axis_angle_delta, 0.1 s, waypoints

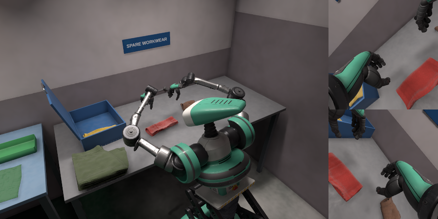R 657 -132 195, 12 5 -99, 91 39 13, 42, tips 15 19 125, 21 75 125, 4 76 125, -13 76 122, -28 77 109. L 665 70 197, 10 -2 -99, -98 20 -10, 42, tips 15 -18 124, 21 -75 126, 4 -75 125, -13 -76 122, -28 -78 109. Base. Camera -489 667 1003, 71 -44 -55, -55 -83 -4

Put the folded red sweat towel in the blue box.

right position: -4.5 4.1 -3.0; rotation: 0.08 0.44 0.89 0.7; gripper: 4.1; thumb: 0.0 0.0 0.0; index: 0.0 0.0 0.1; middle: 0.0 0.0 0.1; ring: 0.0 0.0 0.0; little: 0.0 0.0 0.0
left position: -5.3 1.1 -4.0; rotation: -0.10 -0.42 -0.90 5.9; gripper: 4.2; thumb: 0.0 0.0 0.0; index: 0.0 0.0 0.0; middle: 0.0 0.0 0.0; ring: 0.0 0.0 0.0; little: 0.0 0.0 0.0
base: 0.0 -0.1 0.0
